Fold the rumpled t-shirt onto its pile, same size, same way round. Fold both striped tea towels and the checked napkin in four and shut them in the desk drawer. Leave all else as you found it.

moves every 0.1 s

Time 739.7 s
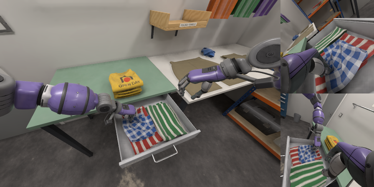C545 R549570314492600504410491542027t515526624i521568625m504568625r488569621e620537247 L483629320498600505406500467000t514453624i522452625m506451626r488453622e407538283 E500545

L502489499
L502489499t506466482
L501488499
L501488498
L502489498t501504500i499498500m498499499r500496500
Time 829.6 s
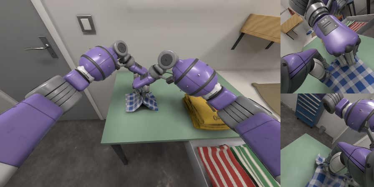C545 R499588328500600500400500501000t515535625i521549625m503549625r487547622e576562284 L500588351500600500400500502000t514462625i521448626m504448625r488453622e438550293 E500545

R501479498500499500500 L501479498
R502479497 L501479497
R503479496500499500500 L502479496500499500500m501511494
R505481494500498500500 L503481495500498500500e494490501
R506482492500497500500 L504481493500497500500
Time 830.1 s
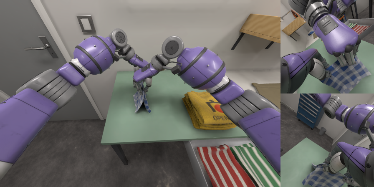C545 R501577326500600500400500498000t515535625i521549625m503549625r487547622e577557286 L501577349500600500400500499000t515462625i521448626m505448625r488453622e436546294 E500545

R507483490500496500500 L505483490500496500500
R508485488500497500500 L506485488499496500500
R510487486500497500500 L508486486499497500500
R511488485499497500500 L508488485500497500500
R512490485499497500500 L508490485500497500500
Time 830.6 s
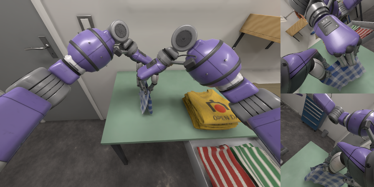C545 R506569319500600500400500492000t515535625i521549625m503549625r487547622e581555285 L505569342500600500400500492000t515462625i521448626m505448625r488453622e432544294 E500545

R512491485500497500500 L509491485500498500500
R512492484500497500500 L509492484500498500500
R512493484 L509493484500498500500
R509495486499498499500 L507495487499498500500
R506497490 L505497491
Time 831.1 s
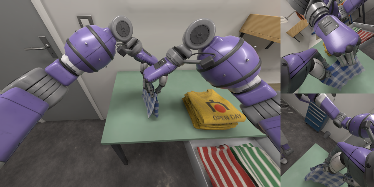C545 R511566312500600500401500489000t515535625i521549625m503549625r487547622e587554282 L509566335500600500401500489000t515462625i521448626m505448625r488453622e430544293 E500545

R504498495 L503499495500499500500
hold
L500500500
hold
hold
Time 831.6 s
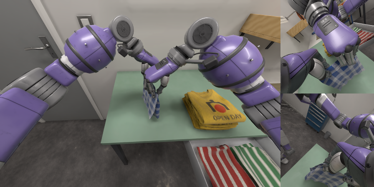C545 R512565311500600500401500488000t515535625i521549625m503549625r487547622e588554281 L510565333500600500401500488000t515462625i521448626m505448625r488453622e430544293 E500545

hold
hold
hold
hold
hold
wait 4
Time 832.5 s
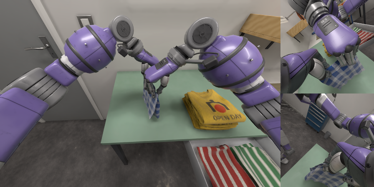C545 R512565311500600500401500488000t515535625i521549625m503549625r487547622e588554281 L510565333500600500401500488000t515462625i521448626m505448625r488453622e430544293 E500545

R505500495500497500500 L503500495500498500500
R509500490500495500500 L505500490500495500500
R511500488500494500500 L506500487500494500500
R511500488500495500500 L506500488500494500500
R507500493500497500500 L504500493
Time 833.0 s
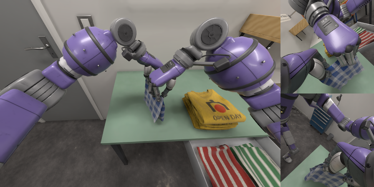C545 R517565306500600500402500480000t515535625i521549625m503549625r487547622e591554279 L512565328500600500402500480000t515462625i521448626m505448625r488453622e429545292 E500545

hold
L500500500
hold
hold
hold
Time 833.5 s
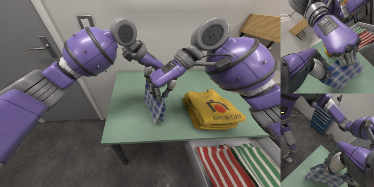C545 R517566306500600500402500479000t515535625i521549625m503549625r487547622e592554278 L512565328500600500402500480000t515462625i521448626m505448625r488453622e429545292 E500545

B498499499
B489498497
B477495494
R501499496 B463492490
B452489487
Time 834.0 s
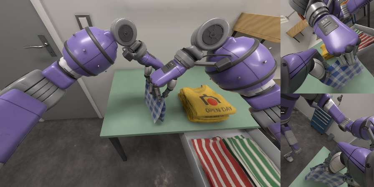C546 R517566305500600500402500479000t515535625i521549625m503549625r487547622e592554278 L513566328500600500402500480000t515462625i521448626m505448625r488453622e429545292 E500545

B444487484
B440486483
B438486482
B441487484
B448489486
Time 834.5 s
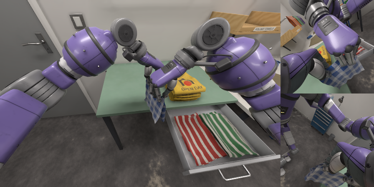C545 R517565306500600500402500479000t515535625i521549625m503549625r487547622e591555282 L512565328500600500402500480000t515462625i521448626m505448625r488453622e427545296 E500545

B457491488
B470493491
B483496495
B495498498
B501496498
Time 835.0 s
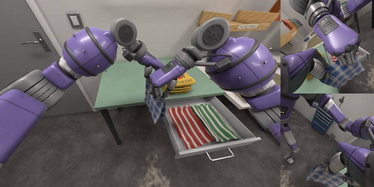C545 R517566305500600500402500479000t515535625i521549625m503549625r487547622e592555278 L512565328500600500402500480000t515462625i521448626m505448625r488453622e429545292 E500545

L499501502 B503490495
B503484492
B504479489
B504475487
B504471485
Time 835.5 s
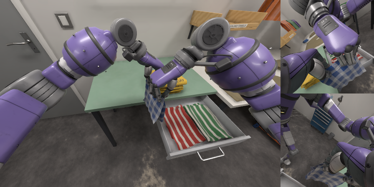C545 R517566305500600500402500479000t515535625i521549625m503549625r487547622e592554278 L512565328500600500402500480000t515462625i521448626m505448625r488453622e429545292 E500545

B505468484
B506465482
B506464482
B506463481
B506463481
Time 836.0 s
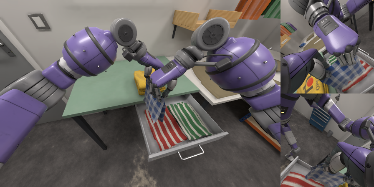C545 R517566305500600500402500479000t515535625i521549625m503549625r487547622e592554278 L512566328500600500402500480000t515462625i521448626m505448625r488453622e429545292 E500545

B506463481
R500500500 B506465482
B505468483
B505470485
B504474487
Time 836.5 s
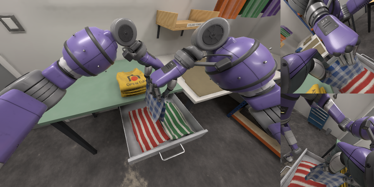C545 R517566305500600500402500479000t515535625i521549625m503549625r487547622e592554278 L512565328500600500402500480000t515462625i521448626m505448625r488453622e429545292 E500545

B504478489
B503483491
B502489494
B501495497
hold
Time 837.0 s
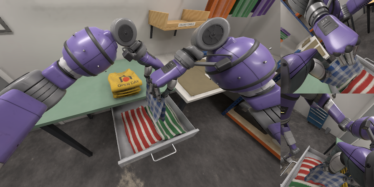C545 R517566305500600500402500479000t515535625i521549625m503549625r487547622e592554278 L512565328500600500402500480000t515462625i521448626m505448625r488453622e428545292 E500545

hold
hold
hold
hold
hold
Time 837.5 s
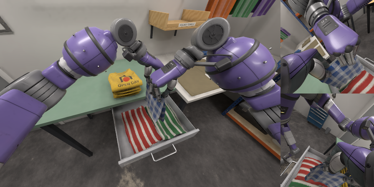C545 R517566305500600500402500479000t515535625i521549625m503549625r487547622e592554278 L512565328500600500402500480000t515462625i521448626m505448625r488453622e429545292 E500545

hold
hold
hold
hold
hold
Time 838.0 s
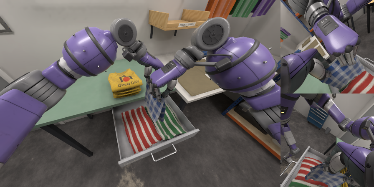C545 R517566305500600500402500479000t515535625i521549625m503549625r487547622e592554278 L512565328500600500402500480000t515462625i521448626m505448625r488453622e429545292 E500545

hold
hold
R503502501 L503502501
R507505501500499499500 L506505501500499499500
R511508502500498499500 L509508502500498499500
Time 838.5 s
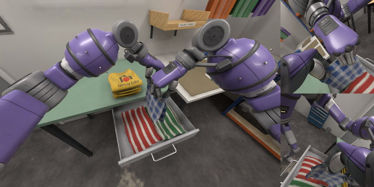C545 R519567306501600500402501478000t515535625i521549625m503549625r487547622e593555278 L514567328501600500402501479000t515462625i521448626m505448625r488453622e429546292 E500545

R513510503500498499500 L511510503501498499500
R515512503501498498500 L513512503501498498500
R515512503501498498500 L512513503501498498500
R513513503500498498500 L511513503500498498500
R513513503500498498500 L511513503501498498500
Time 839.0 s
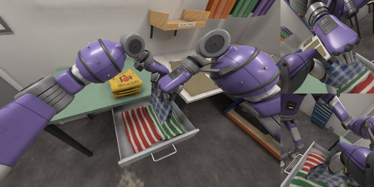C545 R527573308504600501403504475000t515535625i521549625m503549625r487547622e596556274 L521573330504600501403504475000t515462625i521448626m505448625r488453622e433549293 E500545

R513514502500498498500 L511514503501498498500
R512514502501498498500 L510515503501497499500
R512515502501498498500 L510515503500497499500
R511515502500498498500 L510514503501498498500
R510516502500498498500 L509516503501499498500
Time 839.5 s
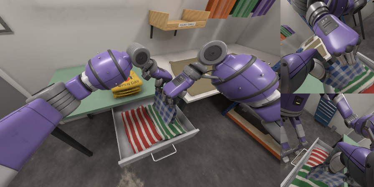C545 R533581309507600502405507471000t515535625i521549625m503549625r487547622e599558271 L526581331507600502405507471000t515462625i521448626m505448625r488453622e436554292 E500545

R510516503501499498500 L508517503501499497500
R510516502501500498500 L508516503
R509516502501500497500 L508516502501499498500
R508518502 L508517502501499497500
R506518501501499497500 L505518502501500497500
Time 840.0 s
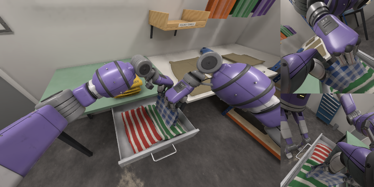C545 R538590310511599504405511470000t515535625i521549625m503549625r487547622e600561268 L531590333511599504405512470000t515462625i521448626m505448625r488453622e439560290 E500545

R503518500501499496500 L502518501501500497500
R498517499501500496500 L498517500501499496500
R492515497501500496500 L491515498502499496500
R486512495502500496500 L486512496502500496500e480509491
R484509494502500496500 L484510494501500496500
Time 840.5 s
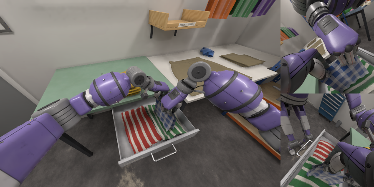C545 R535598309518598506407519470000t515535625i521549625m503549625r487547622e599563268 L528598331518598506407519470000t515462625i521448626m505448625r488453622e434566286 E500545

R483508493501500496500 L483509494501500496500
R482507493501500497500 L482507494501500497500
R482506493501500497500 L482505494501500497500
R481505493 L482504494501500497500
R481504493501501498500 L481505494
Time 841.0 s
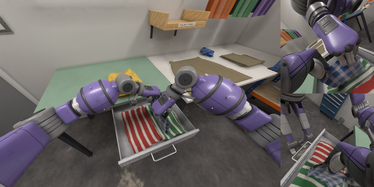C545 R527601306523597507408524470000t515535625i521549625m503549625r487547622e593566271 L520601328523597508408524470000t515462625i521448626m505448625r488453622e424570280 E500545

R482505493501501497500 L481505494501500498500
R482505493 L482505494501500497500
R482506493500500498500 L482506494
R483507494 L483507494500501499500
R483509494 L483509494
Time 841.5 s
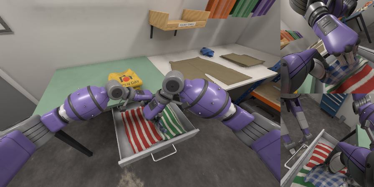C545 R517605303527596508409528471000t515535625i521549625m503549625r487547622e587569274 L509605325526596509409528471000t515462625i521448626m505448625r488453622e415572274 E500545

R484510494501500500500 L483510495500500499500
R484510494 L484510495
R484510494e491504503 L485510495
R485511494500500499500 L485510495
R486511494 L486511495
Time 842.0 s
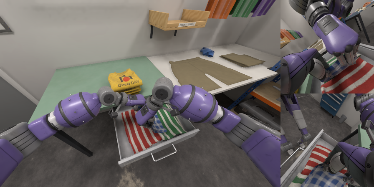C545 R509610300528596509409529471000t515535625i521549625m503549625r487547622e582572275 L501610322527596509409529470000t515462625i521448626m505448625r488453622e408573268 E500545

R486512494 L486512495
R486512494 L486513495
R487513495500500501500 L487513496
R488514495 L488514496
R489515496500500501500 L488514496500500501500
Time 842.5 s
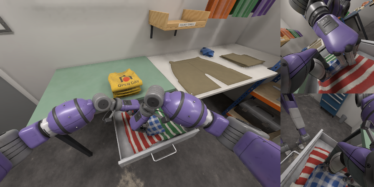C545 R502617297527596509409529470000t515535625i521549625m503549625r487547622e577576275 L495617319527596509409528470000t515462625i521448626m505448625r488453622e403574263 E500545

R488515496499500501500 L488515496
R488514496 L488515496499500501500
R488514495500501502500 L488514496
R487512494 L487512495500500502500
R486510494499500502500 L486509495500500502500
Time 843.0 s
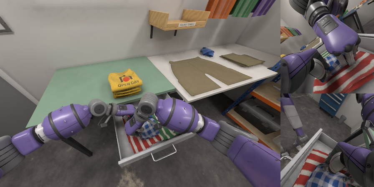C545 R495624295525597508408526471000t515535625i521549625m503549625r487547622e572580274 L488624317525597508408526470000t515462625i521448626m505448625r488453622e400575258 E500545

R487506495499500503500 L487506496499500503500
R490503496499500503500 L490503497499500503500
Le497494502
R499500500500500501500 L498500500500500501500
R500500500
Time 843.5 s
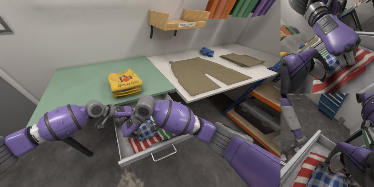C545 R492626294522597507407523470000t515535625i521549625m503549625r487547622e570582273 L484626316521597507407523470000t515462625i521448626m505448625r488453622e398573257 E500545

hold
hold
R500499500 L500499500t505465482
R499499499t503528488i499488495m502497497r500505500 L499498500t503475489i499513494m499505497r499495500
R498498499t501507496i500506500m501509499r500510500 L498498500t501495497i500494500m499493499r499487501
R498498499t500492499i500517500m501512499r499519500 L498498500t500510499i500485500m499485500r499480500
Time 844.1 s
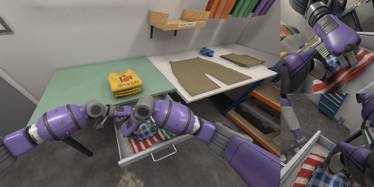C545 R491625293522597507407523470000t515538624i522553626m504554624r487554622e570582273 L484625316521597507407523470000t516460623i521445626m504444625r487445622e397573257 E500545

R498498499t500488499i499518500m500517500r500514500 L498499499t500515500i499483500r500484500
R498498499t500485501i499515499m500514501 L498499499i500488499m500489500r501490499
R498498500t500493501i500506500m500508501r501505500 L498499499t500507501i500496499m500496500
R498498500t500499501i500501500m500502501 L498498499
R498498499m500499500 L498498499i500501500
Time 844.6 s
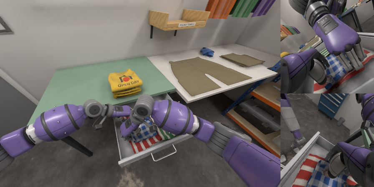C545 R490624293522597507407523470029t515525625i521569625m504569625r488568622e569582273 L483624315521597508407523470028t515475624i521431625m504432625r488432621e397572257 E500545

R498498499t500501500i500499500 L499498499
hold
R499500500
L500500500
hold
L499499500
R498497499 L498497499
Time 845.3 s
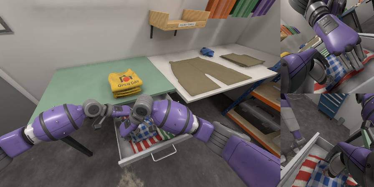C545 R489624293522597507407523470027t515526625i521568625m504568625r488568622e568582274 L482624315521597507407523470028t515475624i521432625m504432625r488432621e396572256 E500545

R496492498499500501500 L496493498499500501500
R496486498499501503500 L495487498499499502500
R498482499499502504500 L494482499499499503500
R501480499499502504500 L495479500499498503500
R502479498498503505500 L496479501499497503500
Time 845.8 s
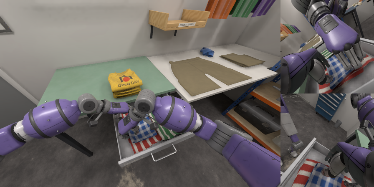C545 R488616292516599505405517472027t515526625i521568625m504568625r488568622e569581274 L480616315517598506407518467028t515475624i521432625m504432625r488432621e393568257 E500545

R504479497498504505500 L497480501498496504500
R505480496499505505500 L497479500498496504500
R507482496499507506500 L496480499499495503500
R508483496499510506500 L494480498499493501500
R510484497500513506500 L492481496499492501500
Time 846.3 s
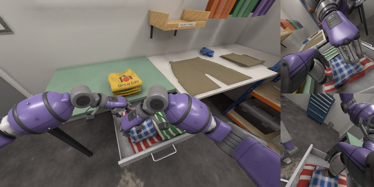C545 R491606290506600502401506485027t515526625i521568625m504568625r488568622e576580272 L477605314512599505410513458028t515475624i521432625m504432625r488432621e391563257 E500545

R512485498500513506500 L491482495499492501500
R515486498500513505500 L490482495500492501500
R516487498500512505500 L490483495500492501500
R517489498500512505500 L488484494499493501500
R519490498500512505500 L487484493499493501500
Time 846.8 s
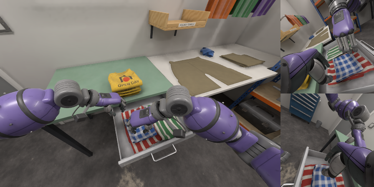C545 R499599289496600502400496509027t515526625i521568625m504568625r488568622e587580264 L471596311509599506417511445028t515475624i521432625m504432625r488432621e386558253 E500545

R520491498500511505500 L487486493499493501500
R520492498500511505500 L487487493499493501500
R520493499500510505500 L487488492499493501500
R520495499500509504500 L487489492499494501500
R517496499500508503500 L489491493500495501500
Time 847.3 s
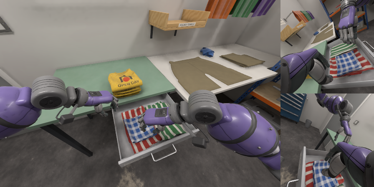C545 R508595288489599503404488525027t515526625i521568625m504568625r488568622e600577253 L465590307507600506424509436028t515475624i521432625m504432625r488432621e381552248 E500545

R512497499500506502500 L492494495500497500500
R507499500 L496497497
hold
hold
hold
hold
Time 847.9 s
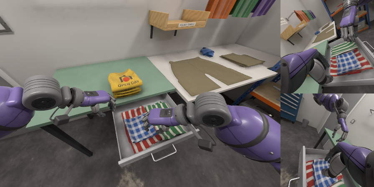C545 R512594288487599504406487530027t515526625i521568625m504568625r488568622e603575249 L463588306507600506426509434028t515475624i521432625m504432625r488432621e380550245 E500545

R500504503502503503500t500503500i500497500m500498500r500497500
R502508507503506506500t500505500i500495500m500495500r500495500
R505513510504509509500t500505500i500495500r500495500
R506516511505510510500t500505500i500495500m500495500r500494500
R508517510506511511500t500504500i500495500m500495500r500494500
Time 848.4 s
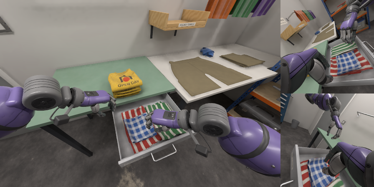C545 R513599292477597511412474540017t515531625i521563625m504563625r488563622e607576240 L463588306507600506425509434028t515475624i521432625m504432625r488432621e380550245 E500545

R510516509507512512500t500505500i500495500m500495500r500494500
R512514507507512512500t500505500i500495500m500495500r500494500
R514513506506512512500t500505500i500495500m500495500r500494500
R516511504507511511500t500505500i500494500m500495500r500494500
R518510502509510511500t500505500i500494500m500495500
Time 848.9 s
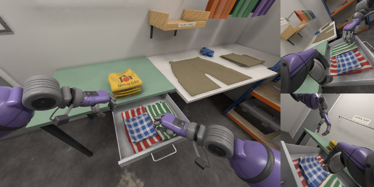C545 R520606296460586531432449553001t515539625i521554626m504554625r488552622e611575222 L463588306507600506426509434028t515475624i521432625m504432625r488432621e380550245 E500545

R520510498511509511500t500505500m500495500
R523509496511509511500t500505498i500496498m500498499
R525508493510510511500t501517494i499489496m501495498
R525508492510510510500t502520492i499488495m501495498
R526507490510509509500t501510497i499493498m500498500
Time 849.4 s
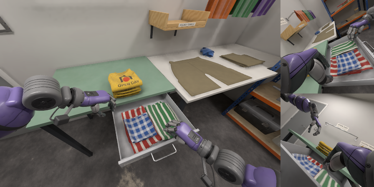C545 R532610294452569554453428551000t515544624i522551626m504550625r488551622e614569207 L463588306507600506426509434028t515475624i521432625m504432625r488432621e380550245 E500545

R526505490508508508500t501502499i499496498m499500500
R526504487506506506500t500501499i499497499
R525502485504504503500
R525502483503504502500m501499500
R524502483503504502500
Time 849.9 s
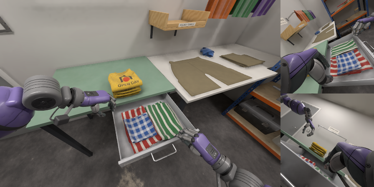C545 R546612287452560564464420548000t514542624i521551626m504550625r488551622e617560200 L463588306507600506426509434028t515475624i521432625m504432625r488432621e380550245 E500545

R525503483503504502500
R523505484503504503500
R517514489502504502500
R510524495501503501500
R505529499501502500500
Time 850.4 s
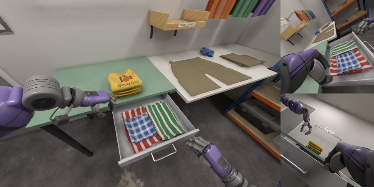C545 R555619281454556569469417547000t514542624i521551626m504550625r488551622e616559196 L463588306507600506426509434028t515475624i521432625m504432625r488432621e380550245 E500545

R503530500500502500500
R502529502500502500500
R500526505501502500500
R498517509501502500500
R496509511500502501500
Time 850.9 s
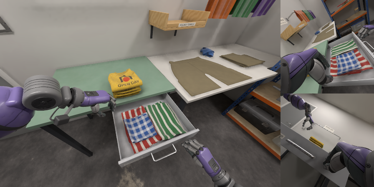C545 R555631284457554572472416546000t514542624i521551626m504550625r488551622e610571196 L463588306507600506426509434028t515475624i521432625m504432625r488432621e380550245 E500545

R497503507
hold
hold
R499500504
R497500509501500500500
R495500514501501500500
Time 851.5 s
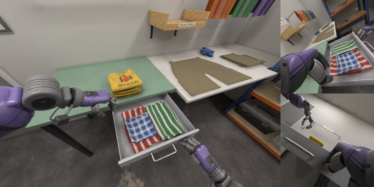C545 R554631286457554572472416546000t514542624i521551626m505548624r488549621e608574197 L463588306507600506425509434028t515475624i521432625m504432625r488432621e380550246 E500545

R493500519
R492501523501501501500
R492501523
R492501523501501501500
R492501523501501500500
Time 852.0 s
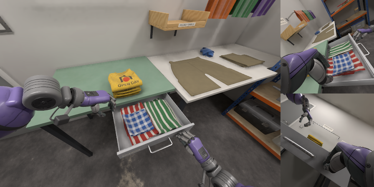C545 R551631296458552574474415545000t514541624i521550625m505548624r488549621e605580201 L463588306507600506426509434028t515475624i521432625m504432625r488432621e380550246 E500545

R492501523501501500500
R492501523501501501500
R492501523502501501500
R492501523i500499500
R492501523501501501500
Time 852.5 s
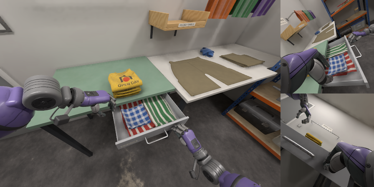C545 R547632306458549576476413543000t514541624i521549625m505548624r488549621e600586207 L463588306507600506426509434028t515475624i521432625m504432625r488432621e380550246 E500545

R492502523501501501500
R492501523501501501500
R492501523501501500500i500501500
R492501523502501500500t500504499
R492502523502501501500
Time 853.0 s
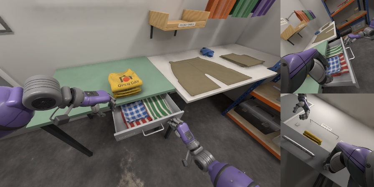C545 R544632315459547578478412542000t514540624i521549625m505548624r488550621e595592214 L463588306507600506425509434028t515475624i521432625m504432625r488432621e380550246 E500545

R492501523501502501500t500504498
R492501523t500504498m500502501
R492501523501501500500i501503500
R492501523
R492502523501501501500
